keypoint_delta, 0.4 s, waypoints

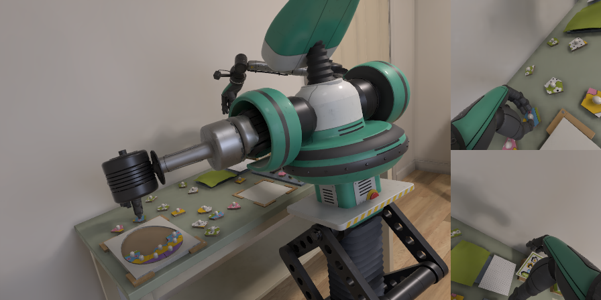R -11 231 1334, 0 100 0, -51 0 86, 96, tips 15 -12 123, 21 106 124, 4 106 125, -13 107 122, -28 104 102. L -390 472 1000, 0 100 -1, 35 -1 -94, 17, tips 15 -31 124, 23 -63 125, 7 -63 125, -10 -41 66, -21 -39 59. Base. Camera 1354, -5 28 96, 99 17 0

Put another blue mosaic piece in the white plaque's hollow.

R501500500 L500508499498500506502500498t500498500i500502500m500503500r500500499l500500499 B500500500
